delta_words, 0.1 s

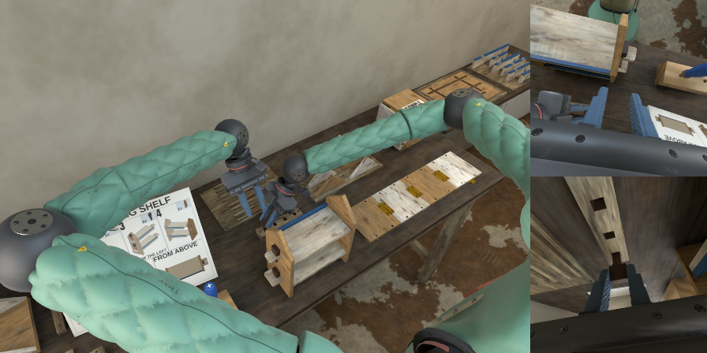R -23 978 744, -45 84 -29, 53 0 -85, 24. L -49 784 640, 25 90 -36, -85 2 -53, 32. Base. Camera 1045, -2 72 69, 100 3 0

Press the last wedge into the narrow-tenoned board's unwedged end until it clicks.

R right 5 up 29 away 1 close 24 L right 0
